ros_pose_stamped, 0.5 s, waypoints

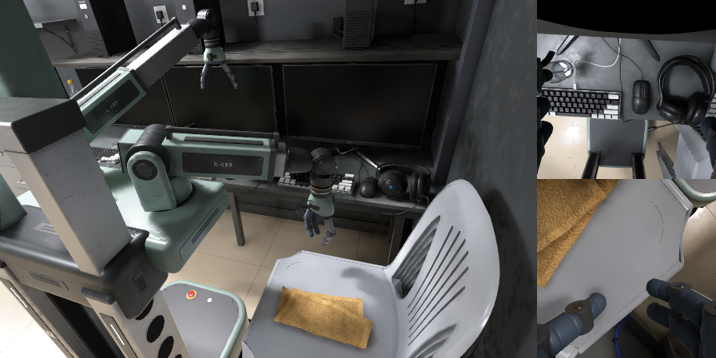R 196 -556 789, -11 0 -99, 66 75 -7, 35, tips 0 -27 146, 12 25 147, -12 25 146. L 634 -44 1112, 0 0 -100, 0 -100 0, 126, tips 0 75 145, 12 -74 147, -12 -74 147. Camera -469 -697 1433, 77 34 -54, 34 -93 -9
right_pose: {position: {x: 0.1955, y: -0.5561, z: 0.7885}, orientation: {x: -0.352, y: -0.934, z: 0.018, w: 0.052}}
right_gripper: {position: 0.0349}
right_thumb: {thumb_x: 0.0000, thumb_y: -0.0266, thumb_z: 0.1457}
right_index: {index_x: 0.0115, index_y: 0.0254, index_z: 0.1469}
right_middle: {middle_x: -0.0115, middle_y: 0.0253, middle_z: 0.1464}
left_pose: {position: {x: 0.6344, y: -0.0440, z: 1.1117}, orientation: {x: -1.000, y: 0.000, z: 0.000, w: 0.000}}
left_gripper: {position: 0.1261}
left_thumb: {thumb_x: 0.0000, thumb_y: 0.0752, thumb_z: 0.1454}
left_index: {index_x: 0.0115, index_y: -0.0741, index_z: 0.1465}
left_middle: {middle_x: -0.0115, middle_y: -0.0741, middle_z: 0.1465}

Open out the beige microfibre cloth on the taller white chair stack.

right_pose: {position: {x: 0.1030, y: -0.5876, z: 0.7511}, orientation: {x: -0.613, y: -0.783, z: 0.058, w: 0.081}}
right_gripper: {position: 0.0352}
right_thumb: {thumb_x: 0.0000, thumb_y: -0.0267, thumb_z: 0.1459}
right_index: {index_x: 0.0115, index_y: 0.0250, index_z: 0.1471}
right_middle: {middle_x: -0.0115, middle_y: 0.0254, middle_z: 0.1470}
